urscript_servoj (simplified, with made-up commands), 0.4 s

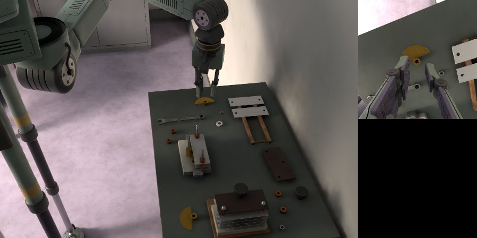R joints -56 103 85 119 76 88 62, 644 -35 838, 0 -1 -100, 83 -56 0, 26. Torso joints 583. Base. Camera 259 -808 1528, 26 68 -69, 93 -36 -1
servoj([-0.9804, 1.7996, 1.4785, 2.0697, 1.3202, 1.5369, 1.0735])
rq_move(200)
set_torso([0.583])
set_base([0.000, 0.000, 0.0000])

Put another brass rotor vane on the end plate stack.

servoj([-0.9769, 1.7852, 1.5082, 2.0819, 1.3514, 1.5185, 1.0626])
